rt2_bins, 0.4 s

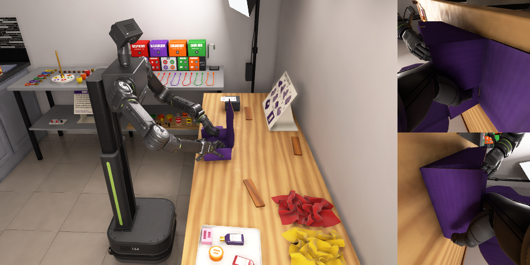R 568 -113 45, 72 15 -68, -13 99 8, 36, tips 13 17 105, 18 67 106, 4 63 105, -10 63 102, -23 63 92. L 534 120 35, 78 13 -61, -5 99 14, 0, tips 14 -34 104, 18 -45 105, 4 -44 105, -11 -42 102, -23 -40 91. Base. Camera 567 -1558 1037, -7 86 -51, 100 7 -3

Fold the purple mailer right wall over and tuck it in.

0 131 127 123 127 129 125 166 128 133 128 128 130 127 128 129 128 128 122 128 128 123 128 128 128 128 128 128 128 255 128 128 128 128 128 128 128 128 128 128 128 128 128 128 128 128 128 128
